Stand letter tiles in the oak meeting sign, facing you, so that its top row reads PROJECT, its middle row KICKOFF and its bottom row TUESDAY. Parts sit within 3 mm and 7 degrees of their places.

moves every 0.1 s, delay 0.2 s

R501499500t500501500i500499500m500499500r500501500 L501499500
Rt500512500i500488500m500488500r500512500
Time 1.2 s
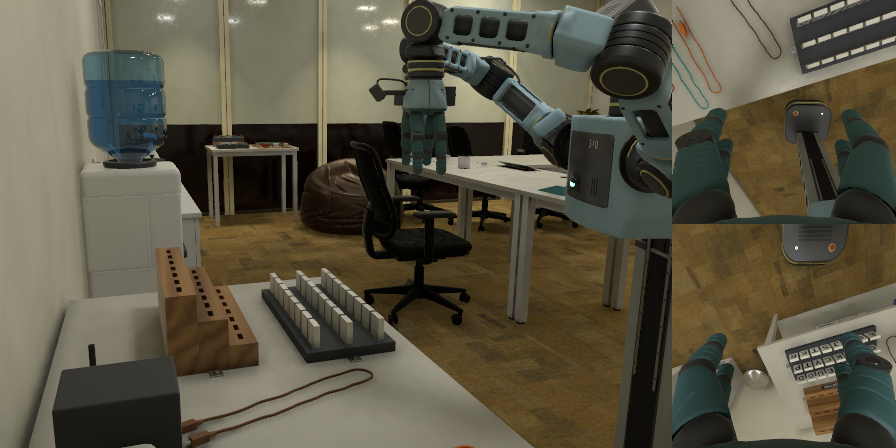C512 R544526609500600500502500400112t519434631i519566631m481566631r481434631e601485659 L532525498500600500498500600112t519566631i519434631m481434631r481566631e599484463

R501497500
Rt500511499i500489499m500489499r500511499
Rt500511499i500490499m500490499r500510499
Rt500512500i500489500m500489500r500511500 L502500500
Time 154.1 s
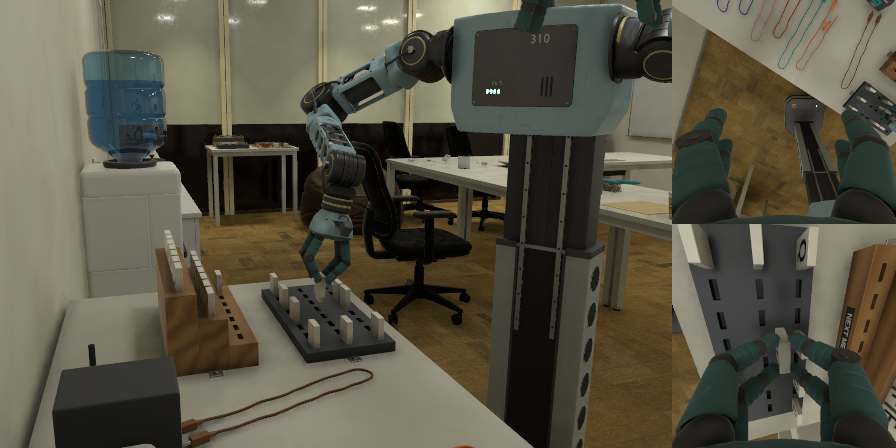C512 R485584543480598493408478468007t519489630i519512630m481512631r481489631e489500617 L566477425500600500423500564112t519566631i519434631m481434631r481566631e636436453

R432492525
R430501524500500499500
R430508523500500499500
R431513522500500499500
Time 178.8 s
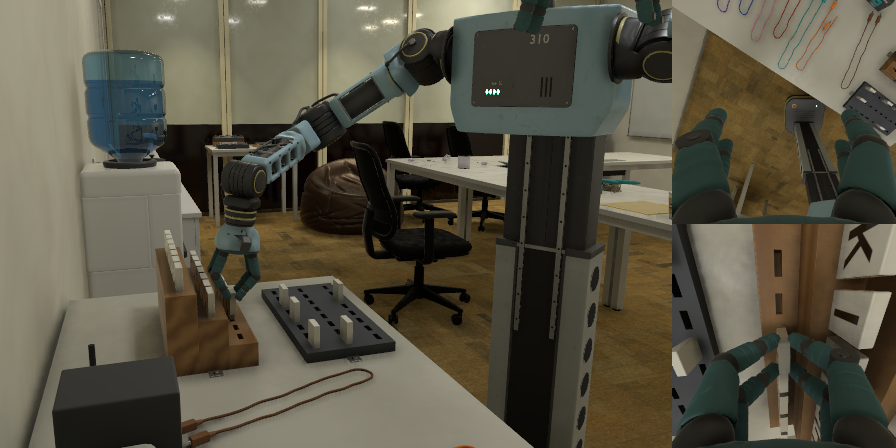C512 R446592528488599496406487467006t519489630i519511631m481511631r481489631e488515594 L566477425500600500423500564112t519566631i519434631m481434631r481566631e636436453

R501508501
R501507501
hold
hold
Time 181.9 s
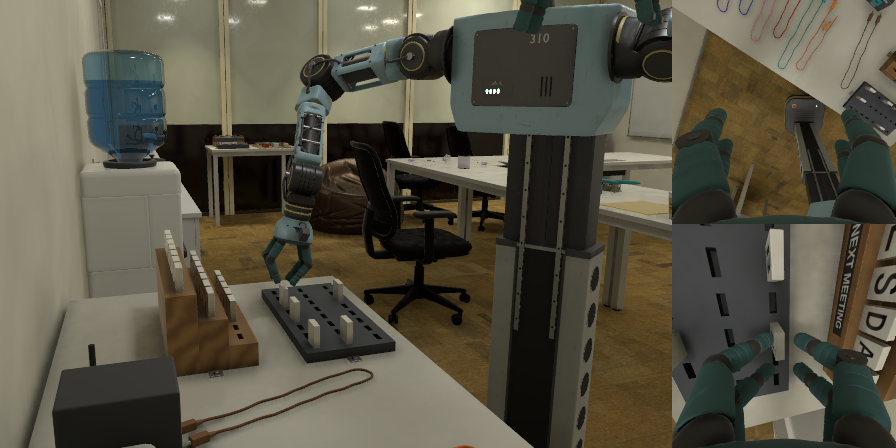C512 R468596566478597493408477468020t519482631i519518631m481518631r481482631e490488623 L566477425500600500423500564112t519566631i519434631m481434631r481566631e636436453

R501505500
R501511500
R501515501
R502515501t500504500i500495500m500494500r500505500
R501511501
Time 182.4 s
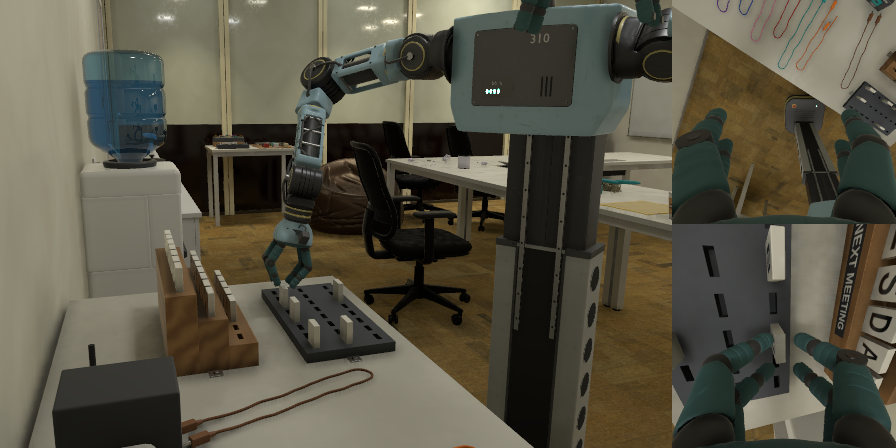C512 R468598566478597493408477468020t519482631i519518631m481518631r481482631e490490623 L566477425500600500423500564112t519566631i519434631m481434631r481566631e636436453

R502507500t500504500i500495500m500494500r500505500
R501503500t500504500i500495500m500494500r500506500
Rt500504500i500495500m500499500r500501500
Rt500502499i500495498m500494497r500505498
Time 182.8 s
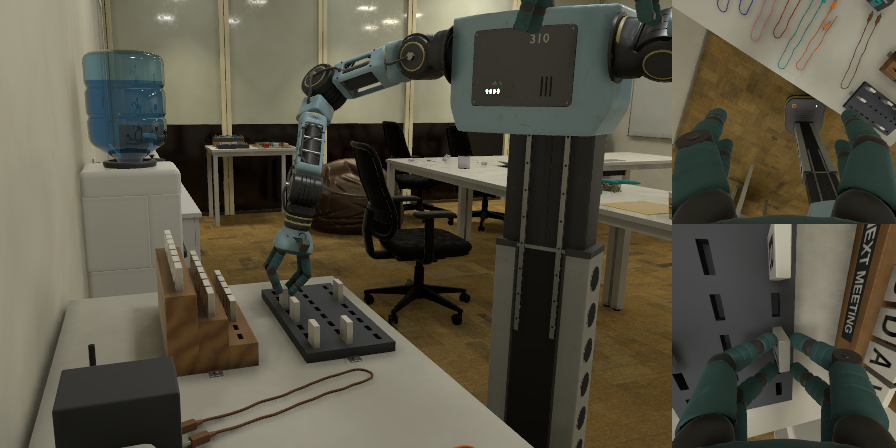C512 R468601566478597493408477468011t519486631i519513631m481513632r481487632e491493622 L566477425500600500423500564112t519566631i519434631m481434631r481566631e636436453

R501499500t500507497i500487494m500485493r500513494
R501491500t500512494i500479489m500477488r500521489
R501481499t500513494i500479489m500477488r500523489
R500473496r500522489
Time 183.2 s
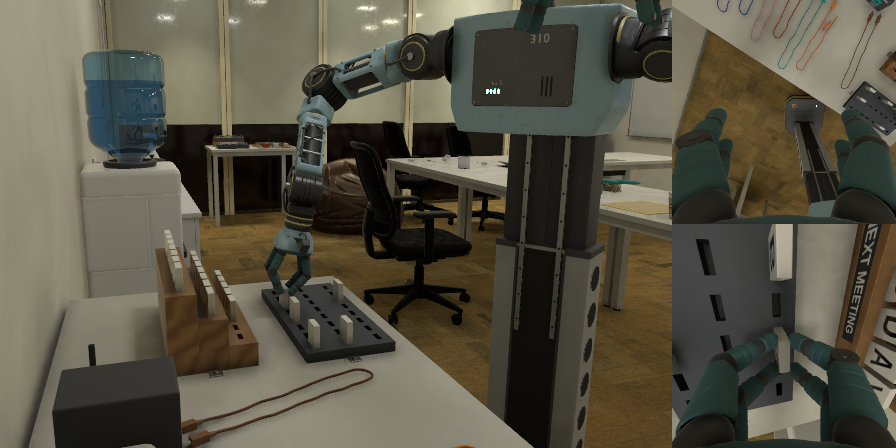C512 R468600566479597493408478468007t519488630i519511631m481511631r481488631e490493622 L566477425500600500423500564112t519566631i519434631m481434631r481566631e636436453

R499471490
R498472476500500499500
R495474461
R493477446
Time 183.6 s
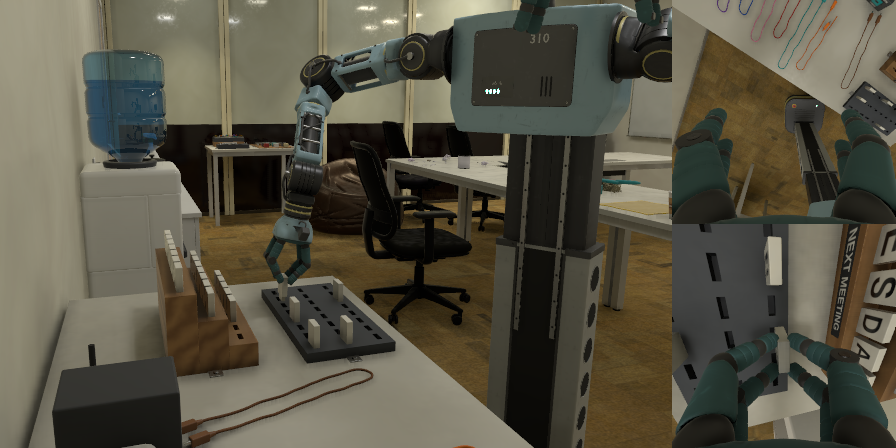C512 R467591561479597493408478468007t519488630i519511630m481511631r481488631e489487623 L566477425500600500423500564112t519566631i519434631m481434631r481566631e636436453

R491480436500500498500
R490483430e498554462
R488486428501500498500e497552451
R485490430
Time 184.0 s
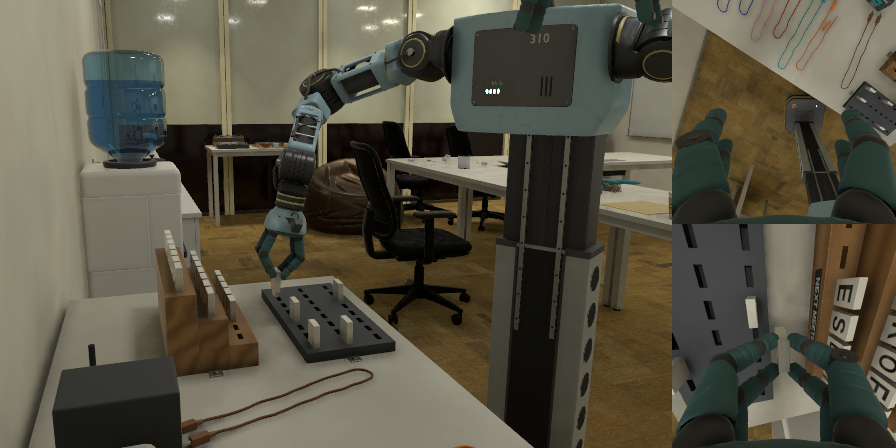C512 R464586541481598494407480468007t519488630i519511630m481511631r481488631e489500616 L566477425500600500423500564112t519566631i519434631m481434631r481566631e636436453

R483494436501499499500
R479500447500499499500
R476505460500500499500
R474512476
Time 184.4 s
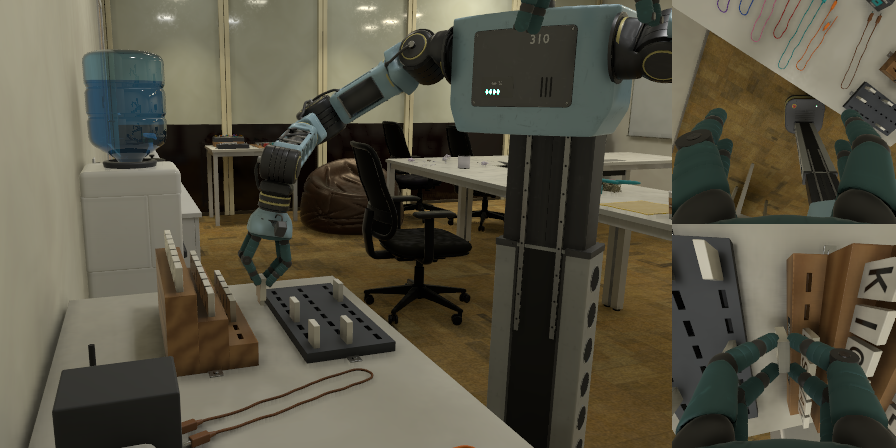C512 R459584523483598495407482468006t519488630i519511630m481511631r481488631e488514598 L566477425500600500423500564112t519566631i519434631m481434631r481566631e636436453

R475516489
R481516498
R489513501
R496509502
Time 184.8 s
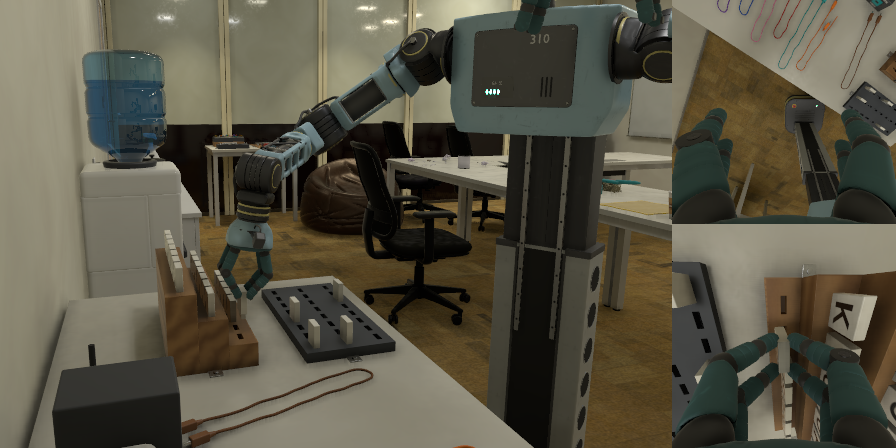C512 R451588516484599495407483468006t519488630i519511630m481511631r481488631e489517589 L566477425500600500423500564112t519566631i519434631m481434631r481566631e636436453

hold
R501501502500500500500
hold
hold
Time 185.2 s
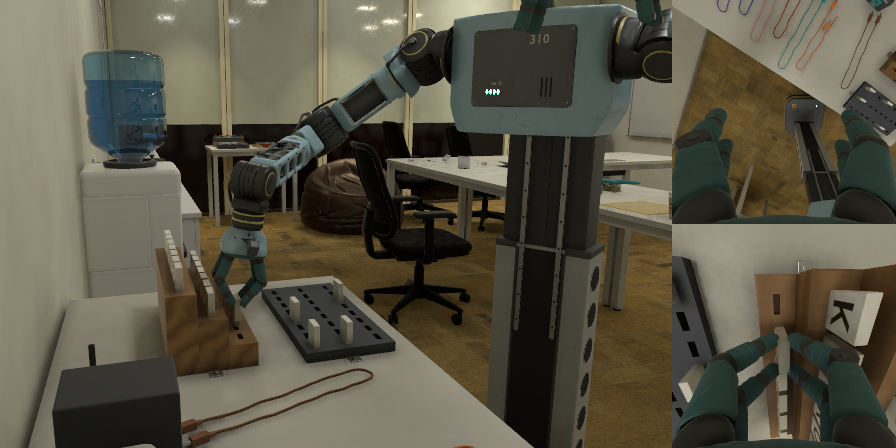C512 R450591517483598495407483468006t519488630i519511630m481511631r481488631e489518588 L566477425500600500423500564112t519566631i519434631m481434631r481566631e636436453

hold
R500501501
R500502501
R500503501
R500503501
R501505501501501500500
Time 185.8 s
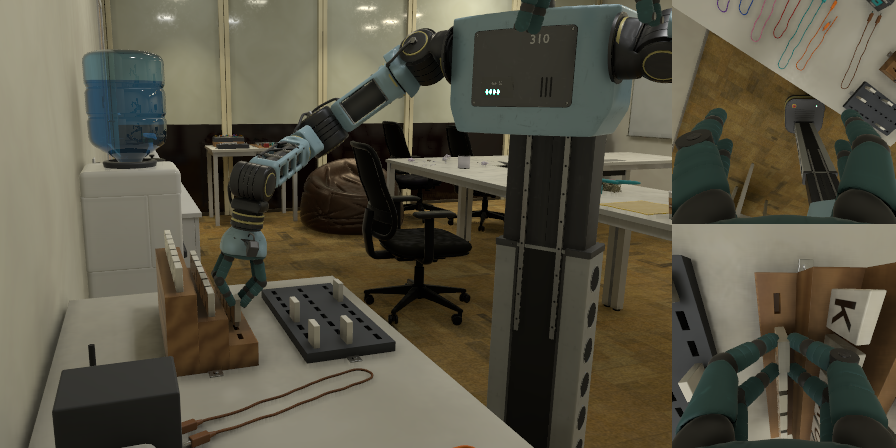C512 R450591517484599495407483468006t519488630i519511630m481511631r481488631e489518588 L566477425500600500423500564112t519566631i519434631m481434631r481566631e636436453

R501506501
R501507501
R501508500
hold
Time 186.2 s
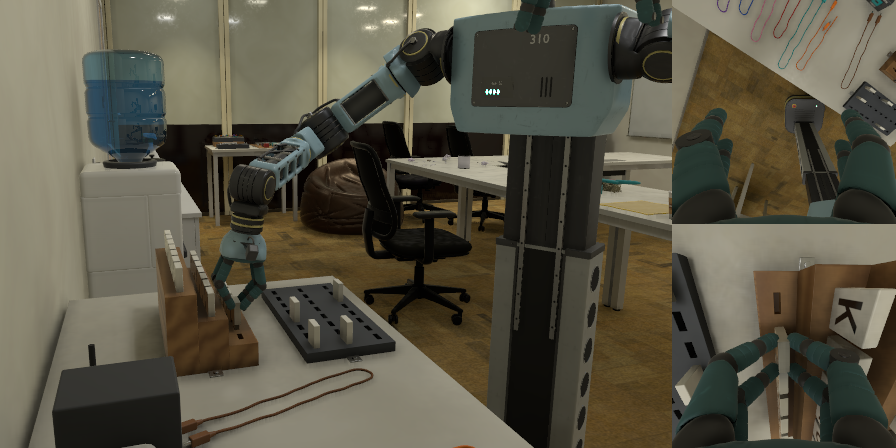C512 R449593517484599496407483469006t519488630i519511630m481511631r481488631e490518587 L566477425500600500423500564112t519566631i519434631m481434631r481566631e636436453

hold
hold
hold
R501500501t500509496i500485493m500484493r500517492
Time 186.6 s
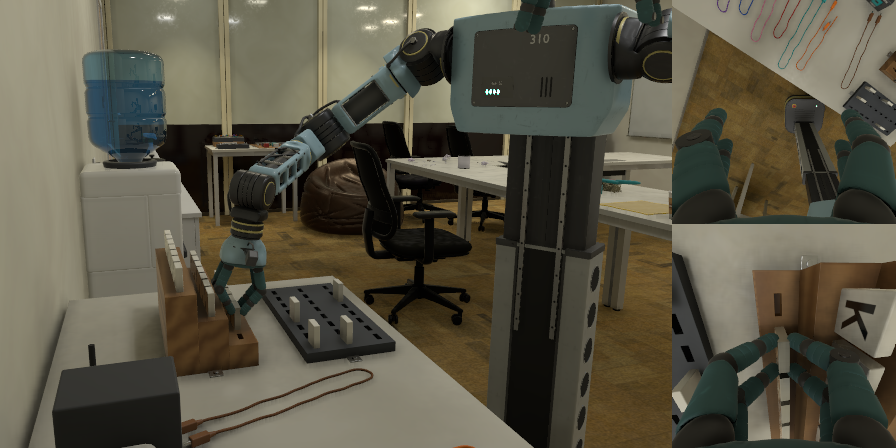C512 R449595517484599496407483469007t519488630i519511630m481511631r481488631e490519586 L566477425500600500423500564112t519566631i519434631m481434631r481566631e636436453

R502500501t500503499i500495498m500494498r500506498
R502499501t500499500i500501500m500501500r500499500
R503496501t500497500i500503500m500503500r500497500
R502488501t500496500i500504500m500504500r500496500
R502480502
R505476506t500499500i500503500m500504500r500497500
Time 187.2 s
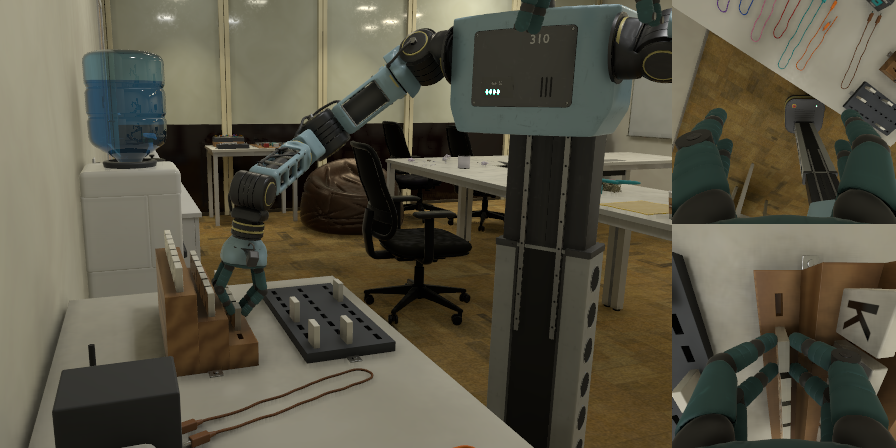C512 R450595517484599496407483469012t519485630i519513631m481513631r481486631e490519587 L566477425500600500423500564112t519566631i519434631m481434631r481566631e636436453

R510478512t500499500i500503500
R519482523499499501500
R527487533
R535491543e499477549
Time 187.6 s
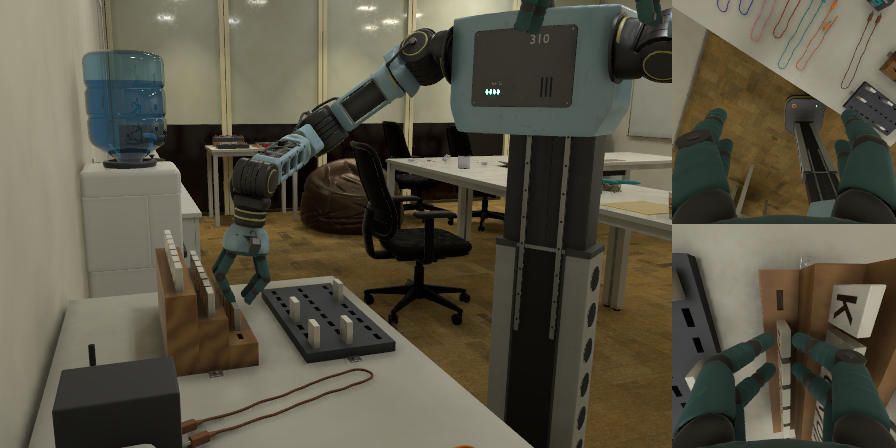C512 R452588519483599496407483469018t519483630i519517631m481517631r481482631e489516593 L566477425500600500423500564112t519566631i519434631m481434631r481566631e636436453

R541494550500500501500
R545497555
R548500558500500501500
R549502559
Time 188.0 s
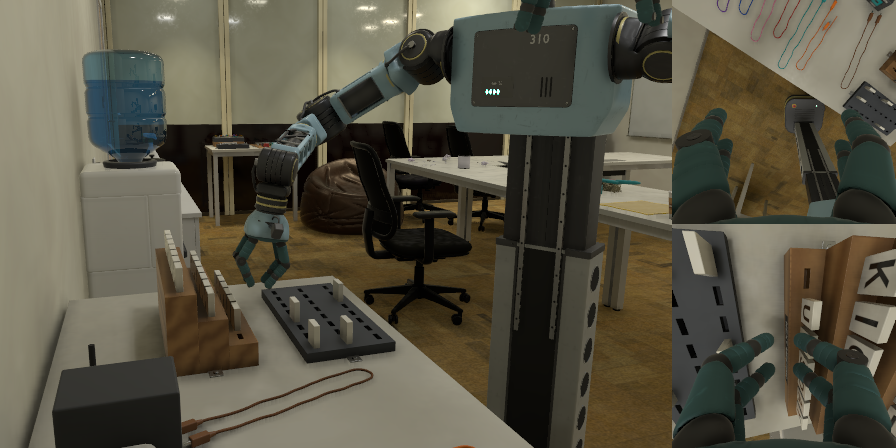C512 R464585535481598494407480468019t519482630i519518631m481518631r481482631e489507610 L566477425500600500423500564112t519566631i519434631m481434631r481566631e636436453

R550504559499500500500
R550506559499500500500
R550509558
R548512556500500500500
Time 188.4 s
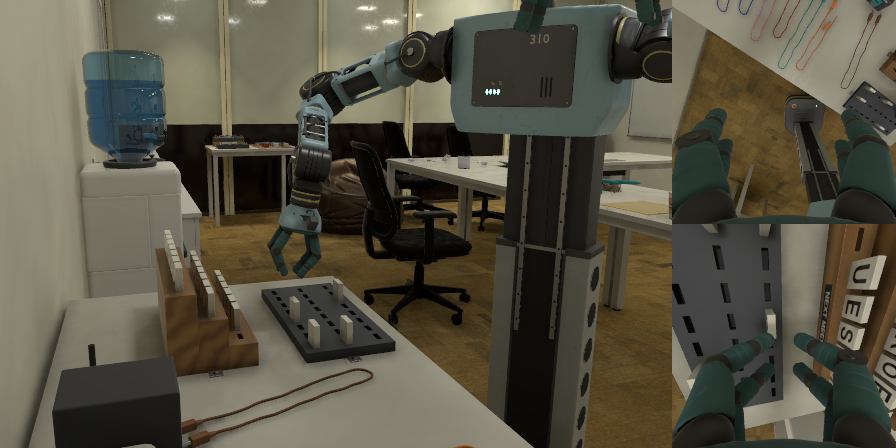C512 R477586551479598494408479468019t519482630i519518631m481518631r481482631e489491622 L566477425500600500423500564112t519566631i519434631m481434631r481566631e636436453

R545514552500500500500
R538517545
R531518537
R520516524500500500500
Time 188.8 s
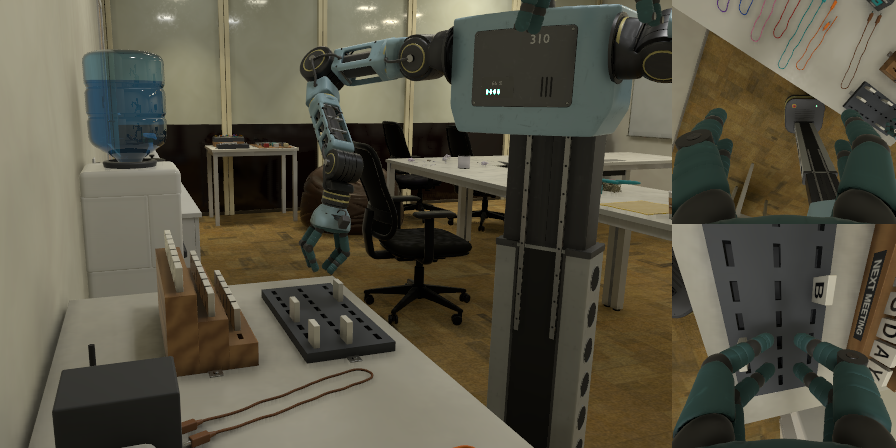C512 R493590570479597493408477468019t519482630i519518631m481518631r481482631e489481624 L566477425500600500423500564112t519566631i519434631m481434631r481566631e636436453

R511513513
R505508505
hold
hold
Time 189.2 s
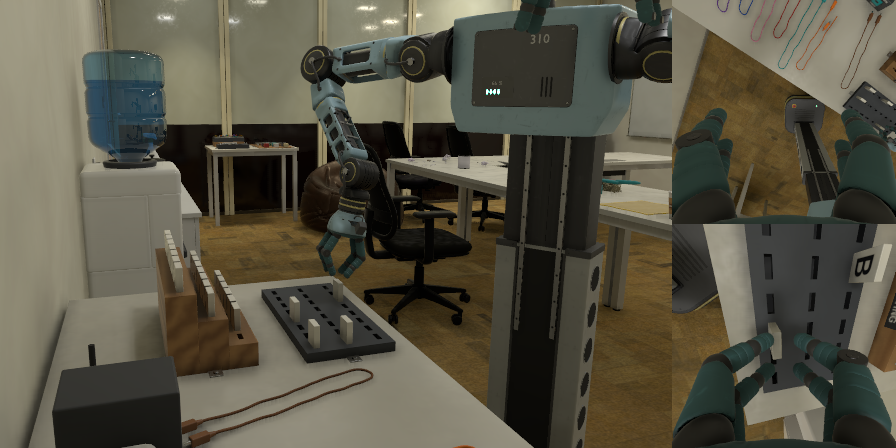C512 R498595576479597493408477468019t519482630i519518631m481518631r481482631e490483625 L566477425500600500423500564112t519566631i519434631m481434631r481566631e636436453

hold
hold
R501506500
R501511500
R501515500
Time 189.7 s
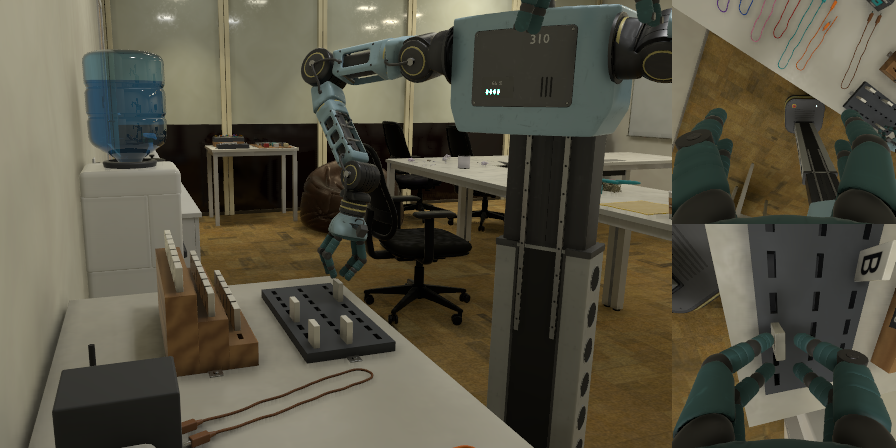C512 R498596576479597493408478468019t519482630i519518631m481518631r481482631e490484625 L566477425500600500423500564112t519566631i519434631m481434631r481566631e636436453

R501514501t500504501i500496501m500495500r500506500
R501511501
R501507501t500504500i500496500m500495500
R501504500t500506500i500494500m500495500r500506500
